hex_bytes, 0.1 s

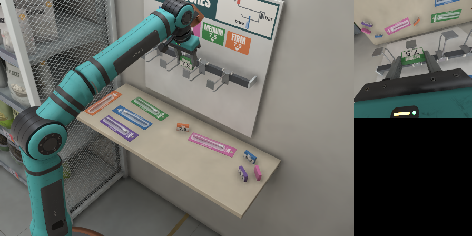R 63 685 1124, 20 94 27, -80 -1 60, 55. Camera 1111, 2 65 76, 100 -4 0

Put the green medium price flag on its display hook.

81B7FB8288088147FD890
